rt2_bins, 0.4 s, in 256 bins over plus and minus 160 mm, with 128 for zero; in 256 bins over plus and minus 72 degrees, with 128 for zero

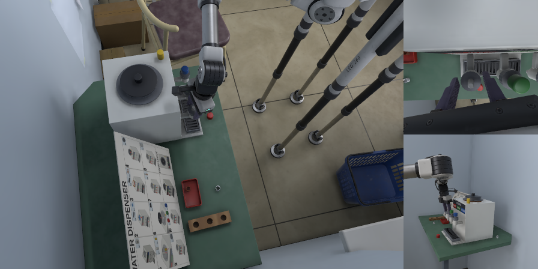R 717 136 172, 21 -2 -98, 10 -99 5, 47. Base. Camera 868 558 1121, -15 -32 -94, -95 30 5

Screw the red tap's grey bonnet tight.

0 128 128 128 116 134 191 147 128 128 128
